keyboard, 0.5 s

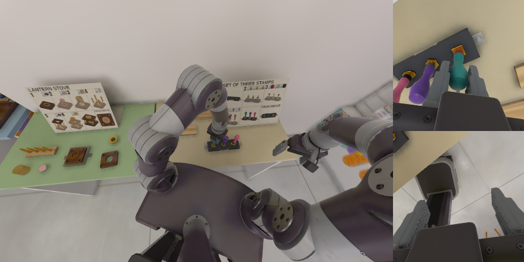R 373 509 178, 1 100 1, 94 0 -33, 94. L 107 683 338, 0 100 1, -85 0 53, 27. Base. Camera 785, 0 87 50, 100 0 0

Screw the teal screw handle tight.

L> q18 z15
